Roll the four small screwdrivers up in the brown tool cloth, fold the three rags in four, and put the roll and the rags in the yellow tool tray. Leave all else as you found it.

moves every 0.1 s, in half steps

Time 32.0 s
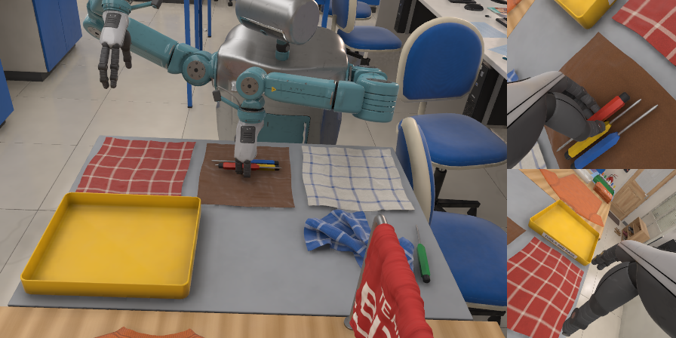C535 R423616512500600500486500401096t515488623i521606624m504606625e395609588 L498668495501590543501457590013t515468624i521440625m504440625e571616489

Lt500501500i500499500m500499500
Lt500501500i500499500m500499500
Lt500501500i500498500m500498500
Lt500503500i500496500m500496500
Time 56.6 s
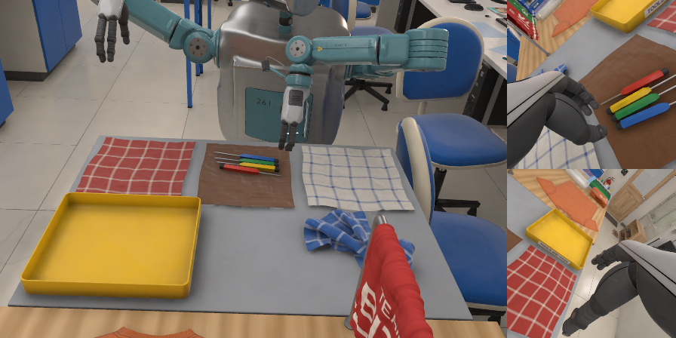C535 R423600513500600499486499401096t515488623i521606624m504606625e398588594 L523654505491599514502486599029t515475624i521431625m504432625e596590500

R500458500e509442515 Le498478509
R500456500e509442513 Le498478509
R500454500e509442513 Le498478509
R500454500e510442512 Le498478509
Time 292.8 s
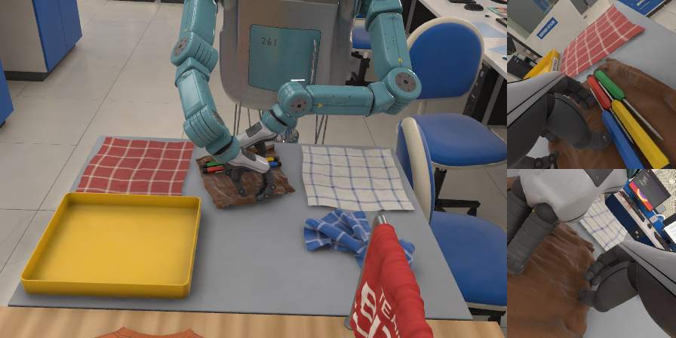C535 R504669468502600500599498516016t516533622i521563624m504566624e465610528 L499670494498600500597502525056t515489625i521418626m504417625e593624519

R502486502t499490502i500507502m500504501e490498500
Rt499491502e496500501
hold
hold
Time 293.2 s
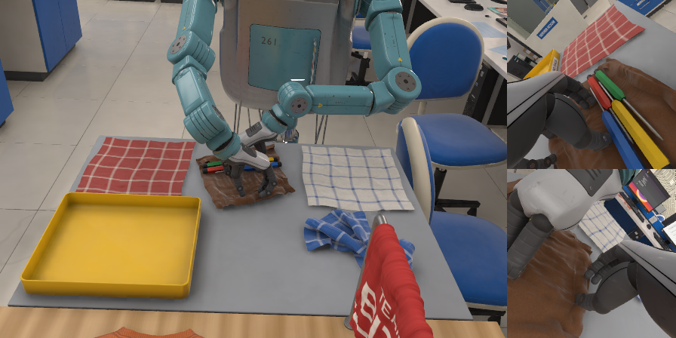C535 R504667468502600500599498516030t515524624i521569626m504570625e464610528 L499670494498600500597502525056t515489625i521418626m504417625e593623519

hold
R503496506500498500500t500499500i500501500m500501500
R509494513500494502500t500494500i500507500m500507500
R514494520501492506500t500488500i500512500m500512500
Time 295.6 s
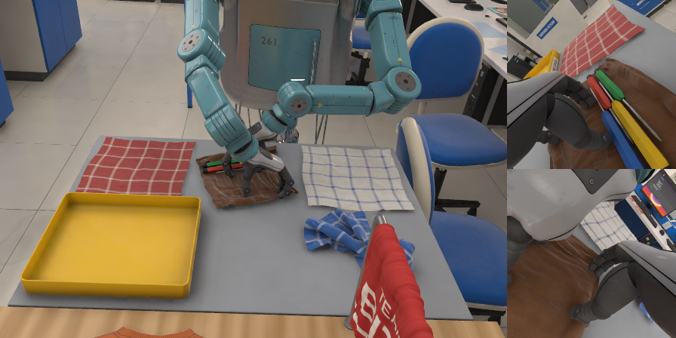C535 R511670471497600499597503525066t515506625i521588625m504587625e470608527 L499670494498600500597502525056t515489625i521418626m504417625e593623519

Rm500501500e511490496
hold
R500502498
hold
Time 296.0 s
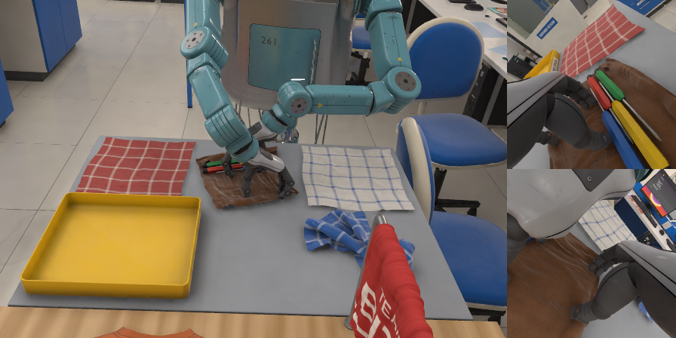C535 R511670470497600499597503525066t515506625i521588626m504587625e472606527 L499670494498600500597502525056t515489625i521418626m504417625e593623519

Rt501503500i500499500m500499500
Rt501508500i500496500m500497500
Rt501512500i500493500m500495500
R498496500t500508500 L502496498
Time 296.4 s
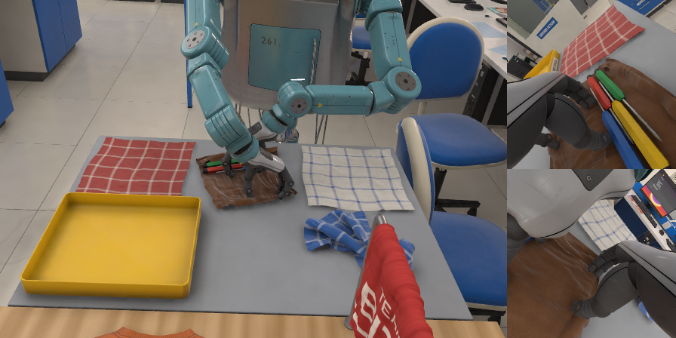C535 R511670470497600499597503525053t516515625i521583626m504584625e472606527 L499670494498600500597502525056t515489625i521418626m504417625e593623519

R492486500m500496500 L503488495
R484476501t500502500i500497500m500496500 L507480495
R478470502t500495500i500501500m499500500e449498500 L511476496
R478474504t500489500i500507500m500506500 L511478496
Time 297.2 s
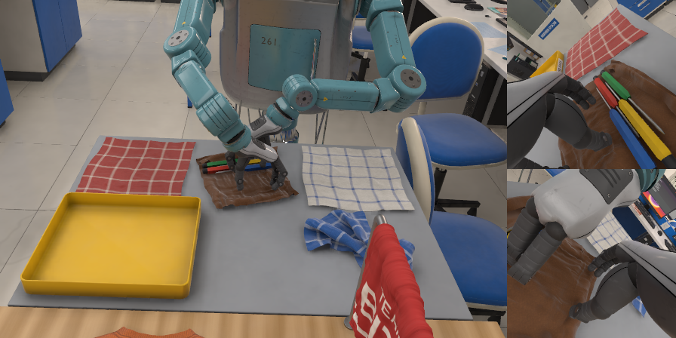C535 R507664471497600499597503525065t515507625i521587626m504587625e461607527 L502665493498600500597502525056t515489625i521418626m504417625e595621518

R481494508t500507500i500495500m500494500 L512494508t500494500i500506500m500506500
R464488515t500512500i500490500m500488500 L521488516t500489500i500512500m500512500
R452486526501500496500t500511500i500490500m500488500 L527488523t500488500i500511500m500512500
R450488534t500510500i500489500m500489500 L526490532t500496499i500503499m500501499
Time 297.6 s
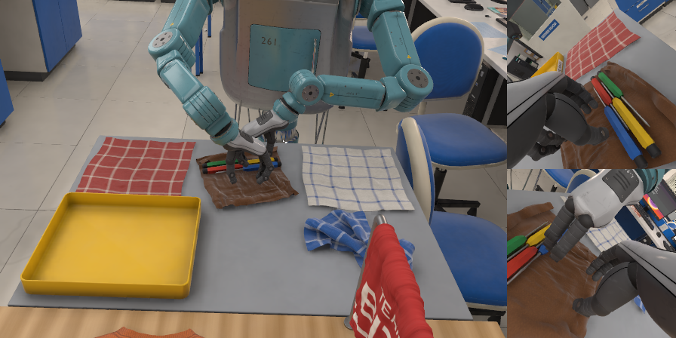C535 R499661475498600499597502525043t515518625i521578626m504575626e452609529 L506663497498600500597502525034t515478625i521429626m504428625e599621519

R449490540501500494500t500504500i500494500m500495500 L528492537i500502500m500501500
R451492544503500493500t500503500i500494500m500496500 L524494540t500501500i500501500
R456496547t500503500i500496500 L518496539t500494500i500505500m500504500
R464498548t500503499i500496499m500498499 L511498537500500500500t500499500i500501500m500502500
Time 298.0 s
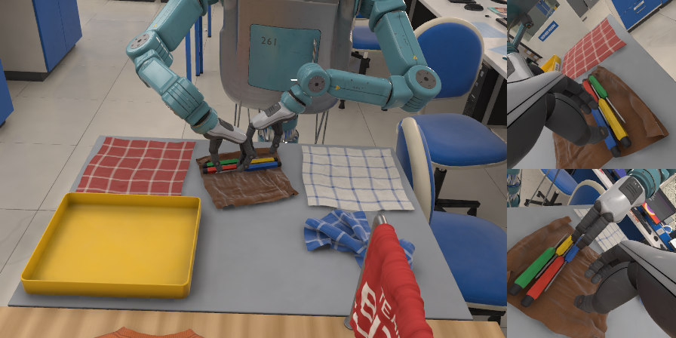C535 R489660484502600500597499524032t515522625i521570626m504570625e436614537 L511661505498600500597502525031t515476624i521432625m504429625e605622521

R471500552502500500500t500502500i500499500m500499500 L504500532t500499500i500501500
R478502555504500499500e448508538 L499502529t500500501i500499500m500501500
R479504561e451506540 L495504529502502502500t500499500i500499500
R482508567504500499500e453508544 L493506528504502501500
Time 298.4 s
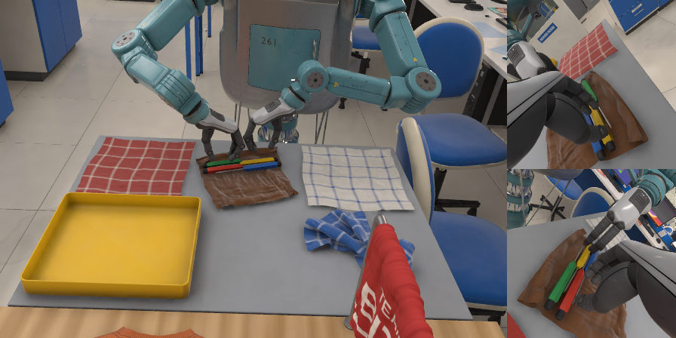C535 R484661497502600501597498524031t515524625i521570626m504569625e425616545 L510662512497600500597503524030t515476624i521431625m504430625e607624523

R484512566506500501500 L491506526504500501500
R487514558506500501500 L492508524504500501500
R490514543504500501500 L496512519504500501500
R495516527504500501500 L496514513504500501500
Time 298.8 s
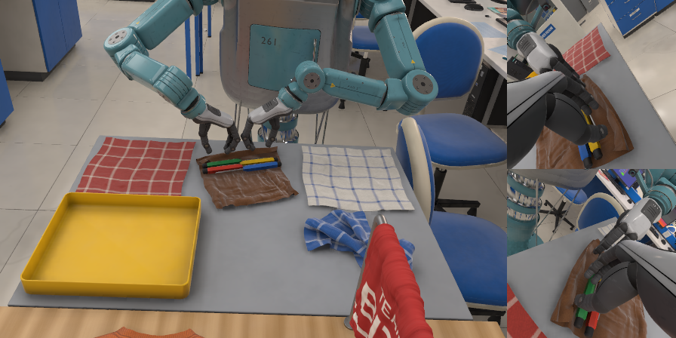C535 R481663508501600504597498524031t515524625i521570626m504569625e417617553 L509664517497600503597502524030t515476624i521431625m504430625e606626524

R497524515504500501500 L498520509504500501500
R499528506504498499500 L499528504
R500526502 L500526502502500500500
R500520500502500500500 L500518502502500500500
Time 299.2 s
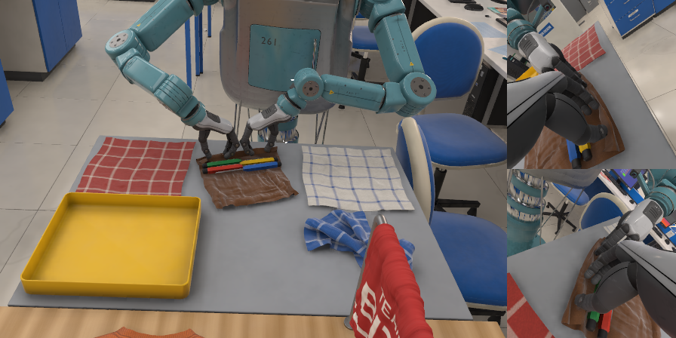C535 R481668510501600507597497525031t515524625i521570626m504569625e418620555 L509668518496600505597502524030t515476624i521431625m504430625e606629526

R498510502 L498510502
R499502506 L497504505
R498500509 L498500509
R496500511 L496500513
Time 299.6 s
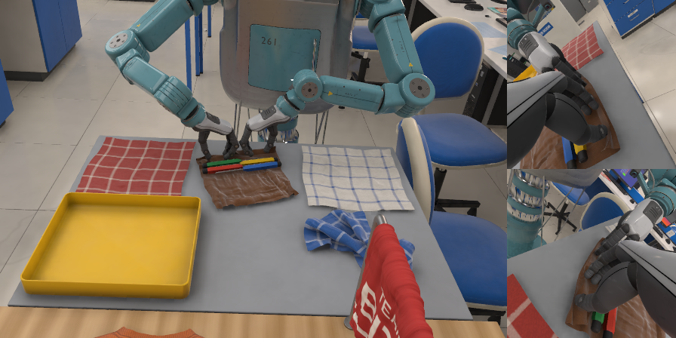C535 R481670511501600507597497524031t515524625i521570626m504569625e417620556 L508670519496600506597502525030t515476624i521431625m504430625e605629526

R497500515 L497500515
R497500517 L497500515
R495500517 L497500517
R495500515 L495500517
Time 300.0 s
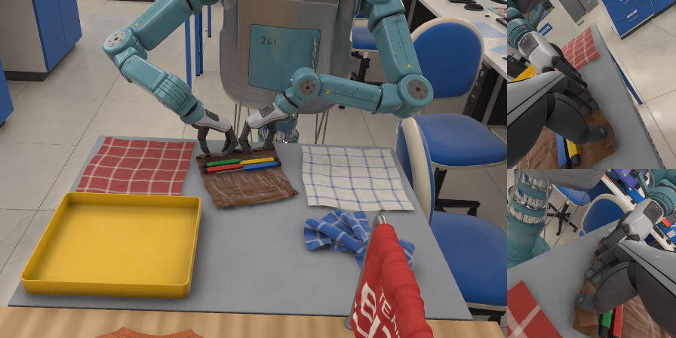C535 R480670515501600507597497524031t515524625i521570626m504569625e415620558 L508670522496600506597502525030t515476624i521431625m504430625e605631527

R497500515 L495500515
R497500515 L495502515
R497502515 L497502517
R495502517m500501500 L497500517
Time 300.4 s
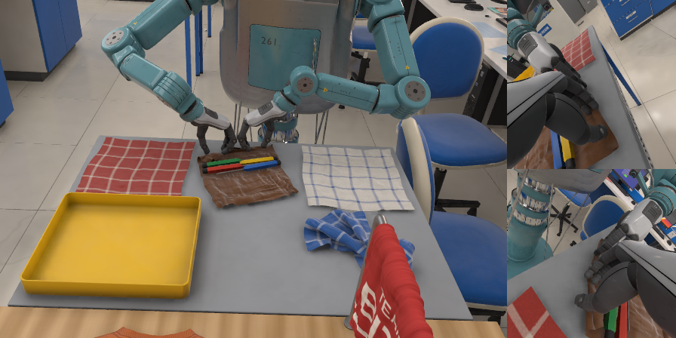C535 R479670518501600507597497524031t515524625i521570626m504569625e413620560 L507670526496600506597502525030t515476624i521431625m504430625e604632528

R495500517 L497500515
R497500515 L495500515
R497500515 L495500515
R496500513 L497500515
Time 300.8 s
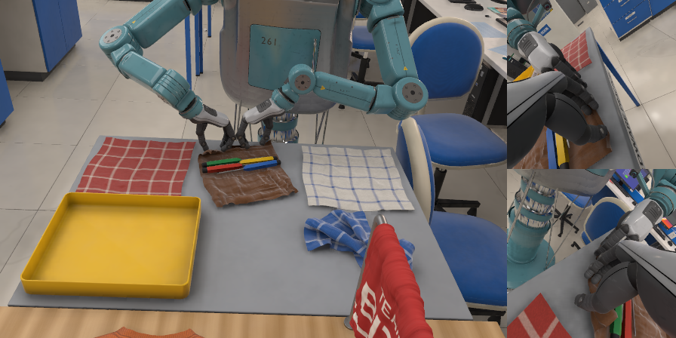C535 R478670521501600507597497524031t515524625i521570626m504570625e412620563 L506670529496600506597502525030t515476624i521431625m504430625e603633529

R496500511 L498500513
R498502511 L498500509
L497500507
R499500504
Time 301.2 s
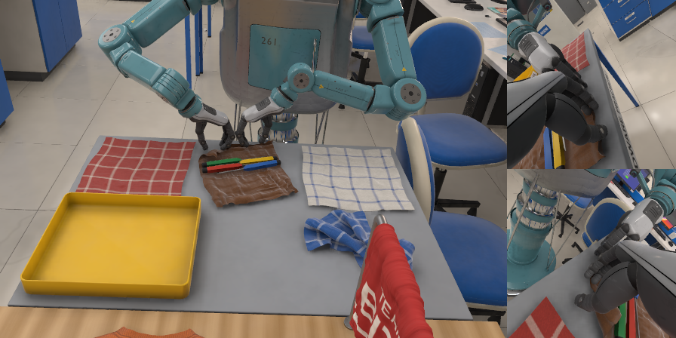C535 R478670523501600507597497524031t515524625i521570626m504570625e410620565 L505670531496600506597502525030t515476624i521431625m504430625e602634529

L500500502
hold
hold
hold
R499490504498500500500 L501492504498500500500
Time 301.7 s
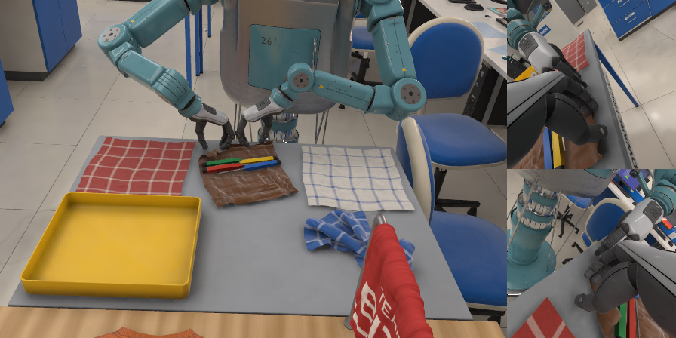C535 R478670523501600507597497524031t515524625i521570626m504570625e410619565 L505670531496600506597502525030t515476624i521431625m504430625e602634529

R498482509496500501500 L502482508496500499500
R499476506494500499500 L502476508496500499500
R500474502 L503476504496500499500
R505474493496500499500 L506478497494500499500
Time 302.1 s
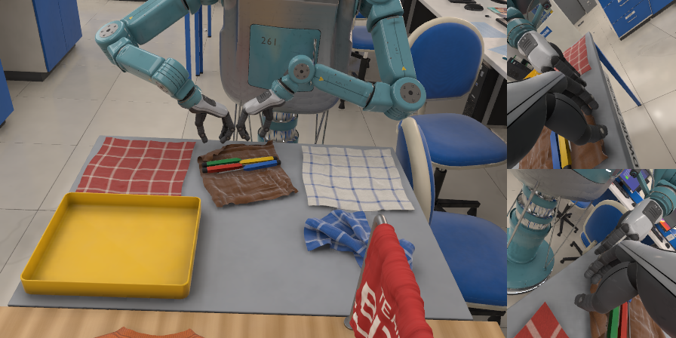C535 R478664524501600503597498524031t515524625i521570626m504570625e408617566 L506665532497600502597502524030t515476624i521431625m504430625e601633528

R511476484496500499500 L508480490
R517480474496500499500 L513484483498500498500
R520484468 L514488479498500498500
R522490467 L514492479e517482491
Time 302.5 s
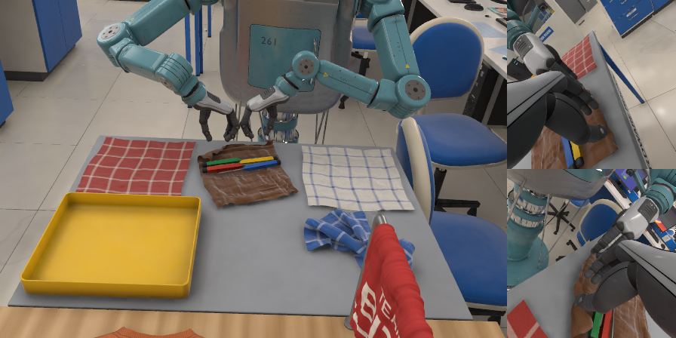C535 R481660518502600501597498524031t515524625i521570626m504570625e411617562 L508662529498600500597502524030t515476624i521431625m504430625e603631527

R521494470 L512496477
R515498475 L511498482
R510500480 L508500486
R506500489 L504500491
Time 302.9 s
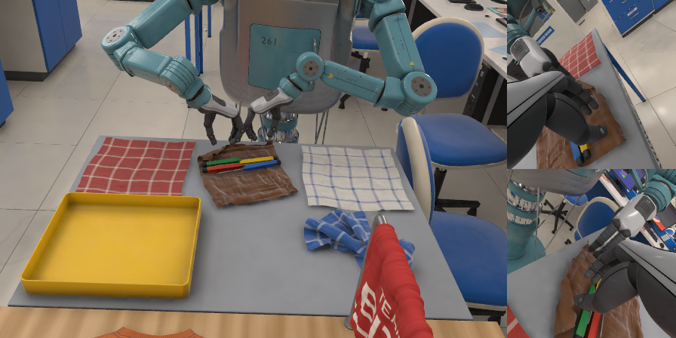C535 R485660513502600501597498525031t515524625i521570626m504570625e415618557 L510661525498600500597502524030t515476624i521431625m504430625e606628526

hold
hold
hold
R496500499499500504500t500496500i500505500m500505500 L500502500
R491500498498500513500t500490500i500510500m500510500 L500504500
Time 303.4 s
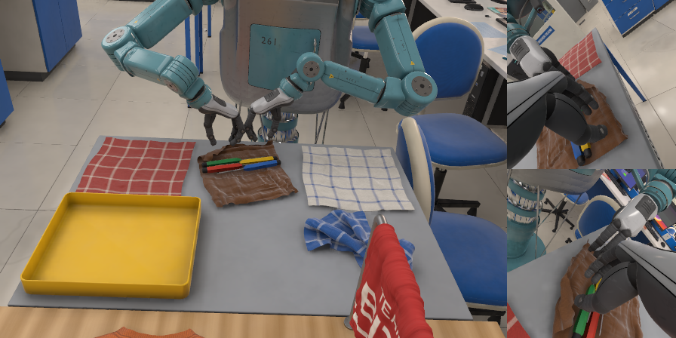C535 R484660513499600500597501525036t515522625i521572626m504573626e415618556 L511661525498600500597502524030t515476624i521431625m504430625e606628526

R487502496498500519500t500485500i500515500m500515500 L498508500
R485502495496500521500t500487500i500512500m500512500 L498510500
R483504497498500523500e501482484 L498512500
R485506497498500521500 L498514500
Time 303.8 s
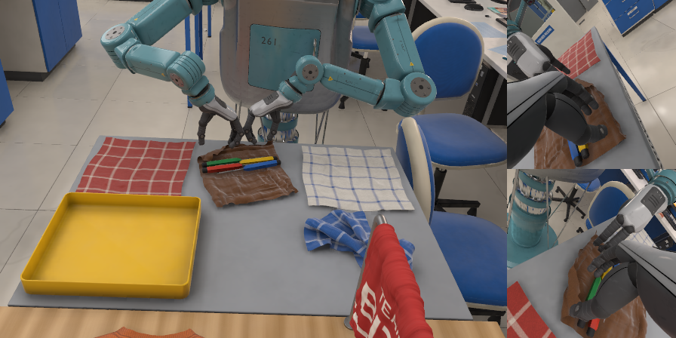C535 R480661512484599499596516524064t515508625i521586626m504586626e416615553 L510664525498600500597502524030t515476624i521431625m504430625e606629526

R487506496499498516500 L498514500
R491508498500498510500 L498514500
R494510499499500504500 L498516500
R496514501 L496516501
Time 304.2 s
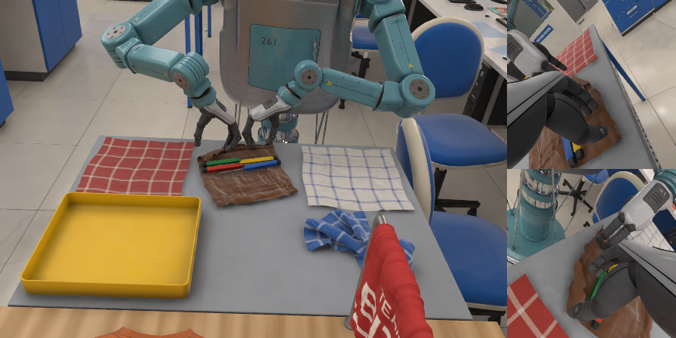C535 R478663511477597498594523525065t515507625i521586626m504586626e416614552 L510667525498600500597502524030t515476624i521431625m504430625e606630527

R498518500 L496516503
R498520500 L497516505
R500518500 L498514502
R498514500 L498510502
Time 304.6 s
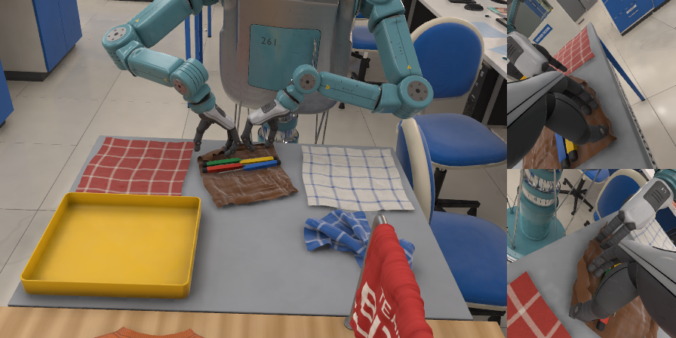C535 R478666512477597498594522525065t515507625i521586626m504586626e417615553 L509670525498600500597502524030t515476624i521431625m504430625e606632529

R500512500 L498508502
R500508500
R500504500 L498504502
hold
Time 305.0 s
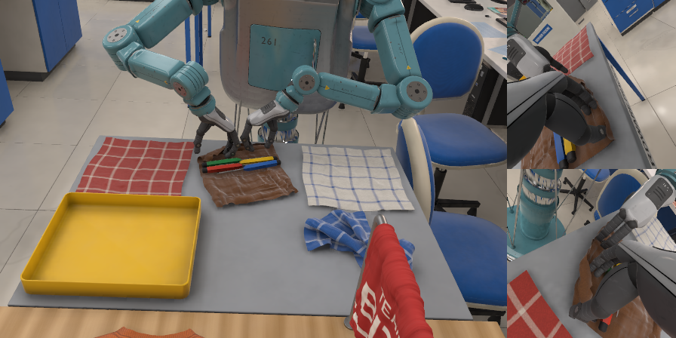C535 R478668512477597498594523525065t515507625i521586626m504586626e417616553 L509671526498600500597502524031t514476624i521431625m504430625e605632529

hold
hold
R496500501
R492500500 Lt502499501
R487500498 L500504500
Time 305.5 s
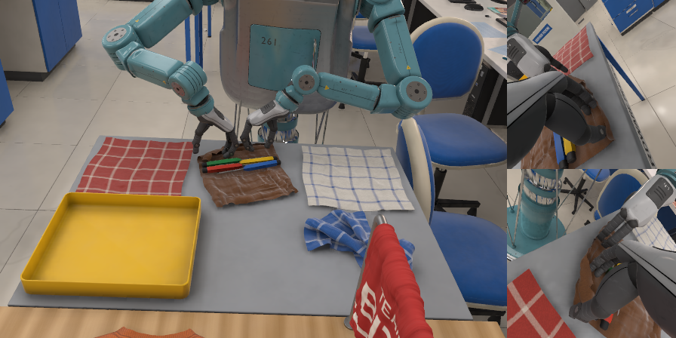C535 R477668512477597497594522525065t515507625i521586626m504586626e416616554 L509670526498600500597502524031t514476624i521431625m504430625e605632529

R484500499
R480500500
R479500498
R477500498 Lt502499500
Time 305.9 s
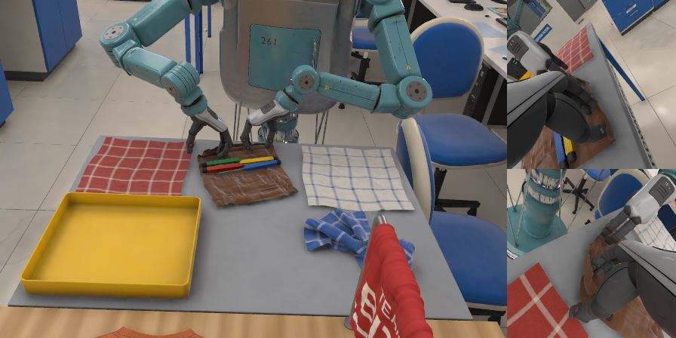C535 R473668511477597497594522525065t515507625i521586626m504586626e414615555 L509670526498600500597502524030t515476625i521431625m504430625e605632529

R477500498
R478502500
R478502500 Lt502499499
R478500500
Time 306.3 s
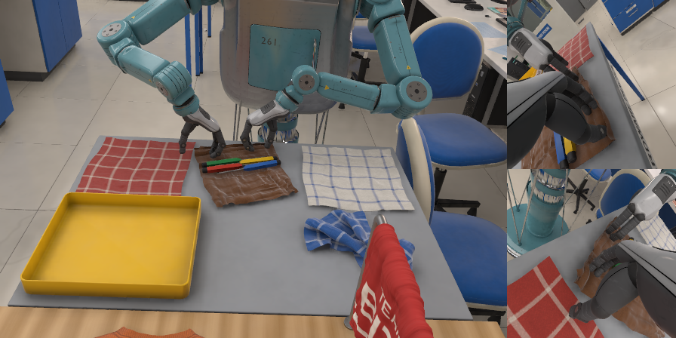C535 R468668511478597498594522525065t515507625i521586626m504586626e412614557 L509670525498600500597502524030t515476625i521431625m504430625e605632529

R478500502
R478500504
R478500504
R481500506
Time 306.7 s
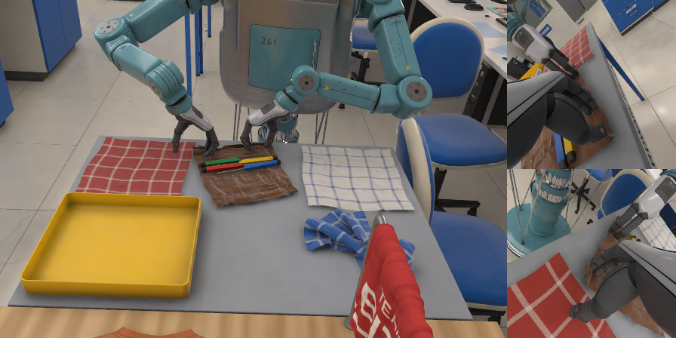C535 R463668512478597498594522525066t515507625i521589626m504586626e410613560 L509671526498600500597502524029t516474624i521431625m504430625e605632529

R483500507
R485500507i500497500
R487500505i500495500 Lt500502501
R489502504i500493500 Lt500503501
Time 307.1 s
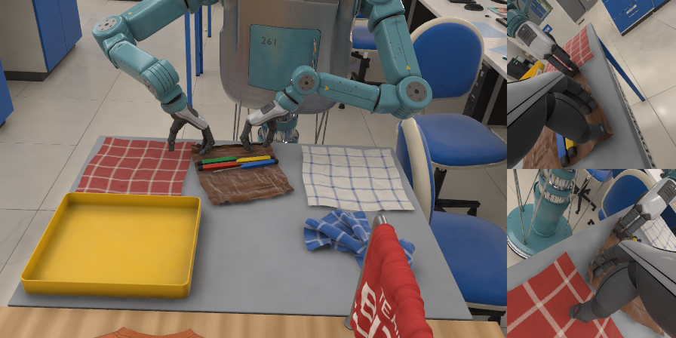C535 R461668513478597498594522525067t515507625i521591625m504586626e408613562 L509671526498600500597502524026t517471623i521430625m504430625e605632529

R493502503i500492500 Lt499505502
Ri500491499 Lt499507502
Ri500499500 Lt499507501
Ri500502500 Lt499506501
Lt499506501
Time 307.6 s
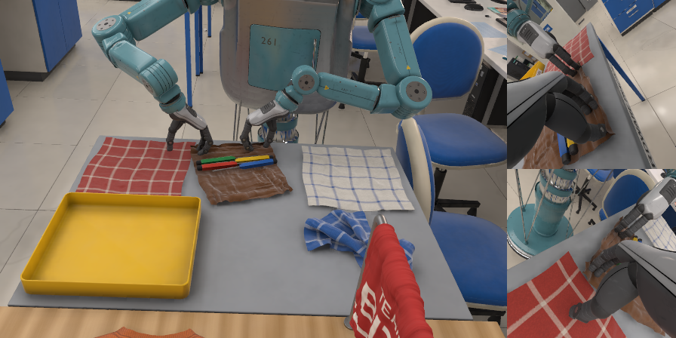C535 R460668514477597498594522525064t515507625i521585625m504586626e408613563 L509670526498600500597502524029t516475625i521430625m504430625e605632529

Ri500502500
Lt499505500
Rt500499500i500498500m500499500
R500494500499500496500t500505500i500492500m500493500 Lt498504500
R500486500500500492500t500510500i500488500m500488500
R504484499502500487500i500488500m500488500
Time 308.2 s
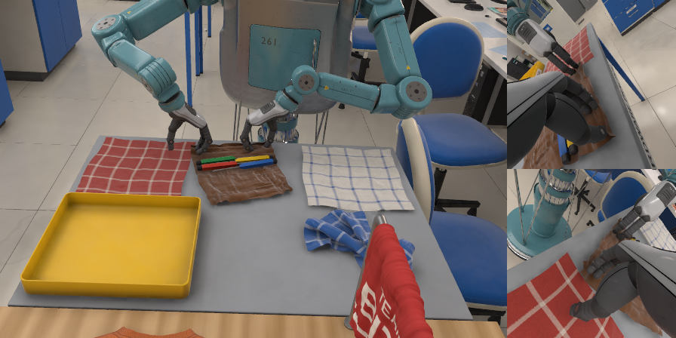C535 R460667514480598497595520525054t515511625i521579625m504580626e407612563 L509670526498600500597502524031t515477624i521430625m504430625e605632529

R508490498501500485500t500510500i500495500
R517496503501502484500t500510500i500495500m500494500
R523498506501502482500t500501500i500498500m500498500 Lt499502501
R532502508503500483500t500500499i500499500m500499500
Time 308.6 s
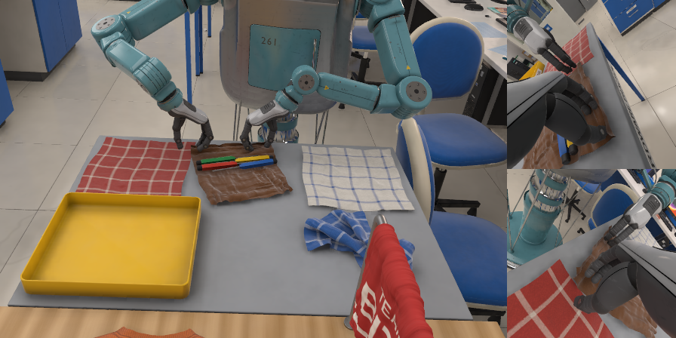C535 R464665515492600499597508524035t515521625i521571625m504571626e407613565 L509670526498600500597502524031t515477624i521430625m504430625e605632529

R536502509503500485500t500501500i500499500m500499500
R538502509502500487500t500508499i500497499m500497499
R536504507500500492500t500503500i500498500m500499500 Lt499502500
R530510506501500494500t500503500i500498500m500499500
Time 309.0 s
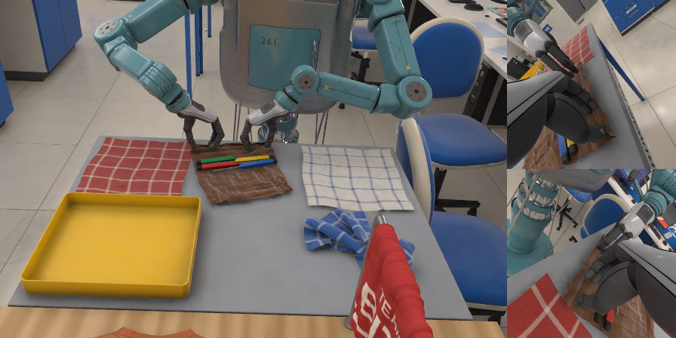C535 R472666516501600500597499524029t515525624i521569625m504569625e408616565 L509670526498600500597502524031t515477625i521430625m504430625e605632529

R523516506t500499500i500500501
R515518505 Lt499501500
R509518502i500501500
R504516499
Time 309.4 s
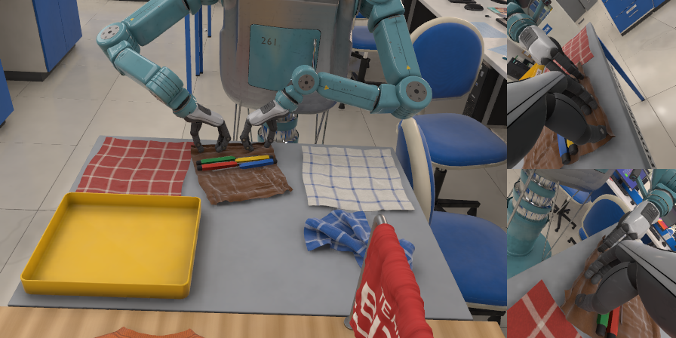C535 R476669518502600500597498524030t515524624i521569626m504569625e410618565 L509670526498600500597502524031t515477625i521430625m504430625e605632529

R500512500
R500508500
hold
Rt500501500 Lt499500500
hold
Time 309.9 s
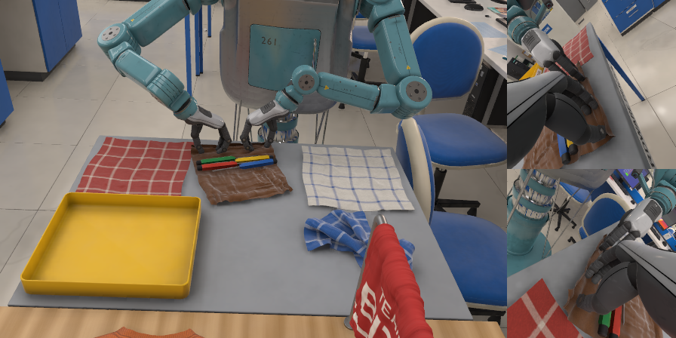C535 R476670517502600500597498524030t515524624i521570625m504569625e410619564 L509670526498600500597502524031t515476624i521430625m504430625e605632529

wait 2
L502506500
Rt499501501
hold
Lt500501500
Rt499501500 Lt500501500
Rt499504500i500499500m500499500 Lt500499500i500501500m500501500
Rt500507499i500495500m500495500 Lt500496500i500505500m500505500
hold
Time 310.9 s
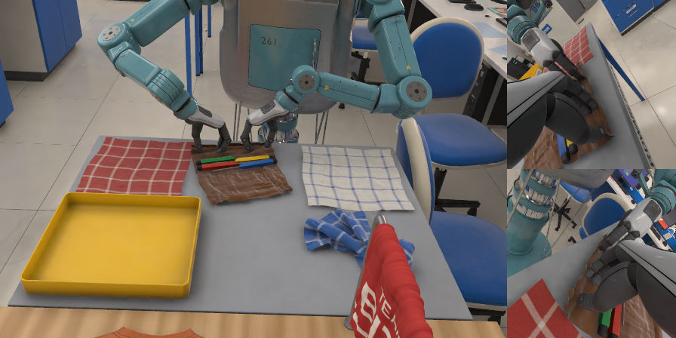C535 R476670517502600500597498524027t515526625i521568625m504567625e410619564 L509670526498600500597502524029t515476624i521432625m504432625e605632529

Rt500507499i500495500m500495500 Lt500495500i500505500m500505500
Ri500495500m500495500 Lt500495500i500505500m500505500
Ri500495500m500495500 Lt500495500i500505500m500505500
Rt500504500i500495500m500495500 Lt500495500i500505500m500505500
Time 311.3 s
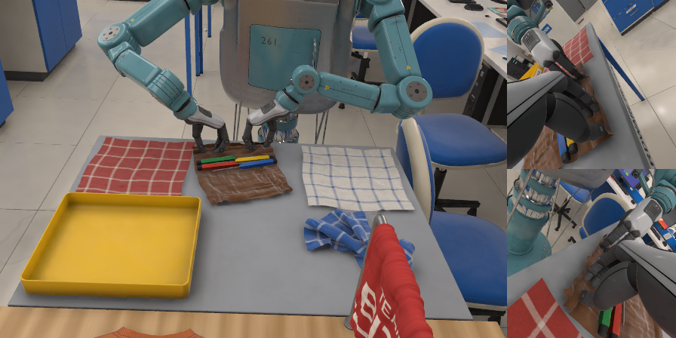C535 R476670517502600500597498524015t515531624i521561626m504561625e410619564 L509670526498600500597502524019t515473625i521439625m504439625e605632529

Ri500495500m500495500 Lt500494500i500505500m500505500
Rt500504500i500494500m500495500 Lt500494500i500505500m500505500
Rt500505500i500494500m500495500 Lt500493500i500506500m500505500
Rt500505500i500494500m500495500 Lt500492499i500506500m500505500
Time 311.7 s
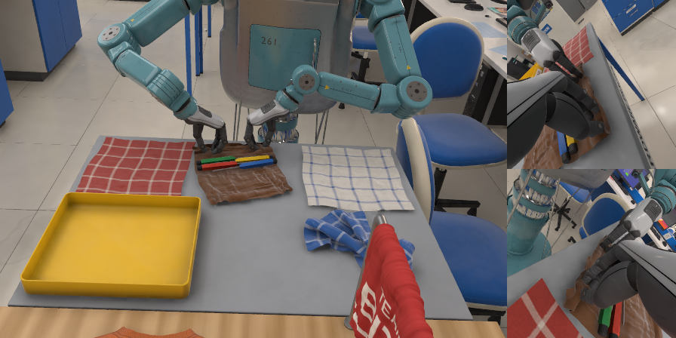C535 R476670517502600500597498524006t515534625i521555626m504555626e410619564 L509670526498600500597502524009t515469625i521445626m504445625e605632529

Rt500506500i500494500m500494500 Lt500492499i500506499m500505500
Rt500506500i500493499m500494500 Lt501492500i500506499m500505500
Rt500506499m500495499 Lt501494500i500505499m500506500
Rt500508499 Lt500493499
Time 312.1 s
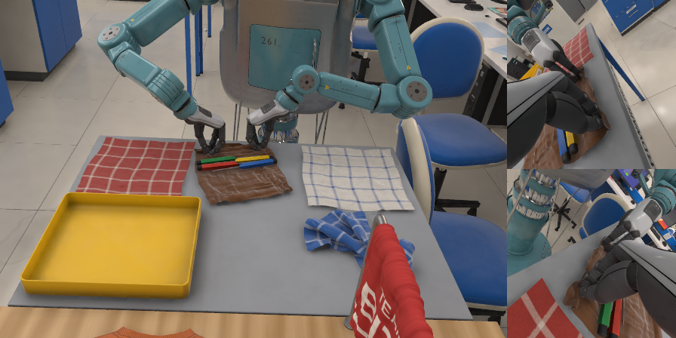C535 R476670517502600500597498524000t515538625i521548625m504548626e410619564 L509670526498600500597502524000t515462625i521451625m504450626e605632529

Lt500491499
Rt500507500
Rt501507499i499498500 Li500501500
Rt501509497i499496499m500497499 Lt501490496i499506498m500504498
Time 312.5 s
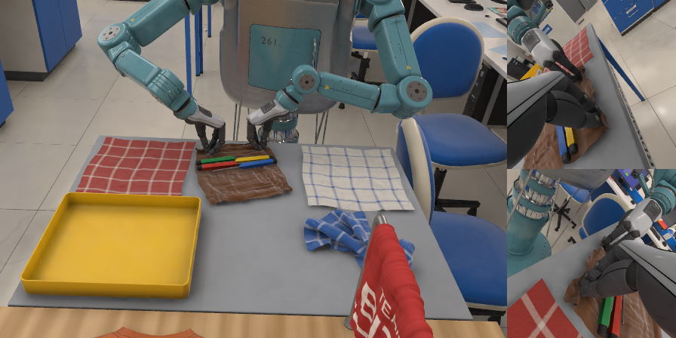C535 R476670517502600500597498524000t514541626i522550626m504548625e410619564 L509670526498600500597502524000t514460626i522450626m504452626e605632529

Rt502517494i498489496m500495498 Lt502482494i498511496m501505497
Rt502521493i498487495m500494497 Lt502479492i498513494m501506496
hold
Ri499487495 Lt503480493
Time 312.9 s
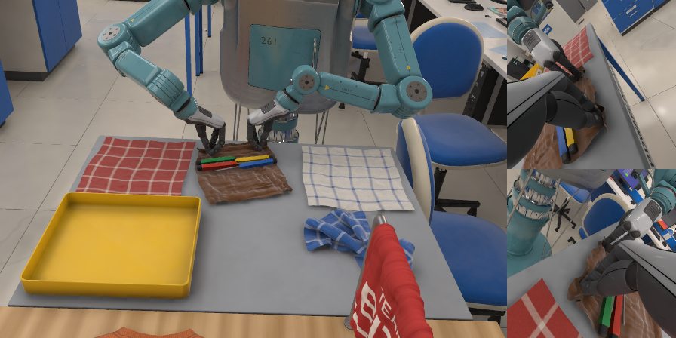C535 R476670518502600500597498524000t513543625i519550625m503547625e410619565 L509670526498600500597502524000t514458625i520451625m504453625e605632529

Rt504519493
hold
hold
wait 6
R499502496504500501500 L501502496504500501500
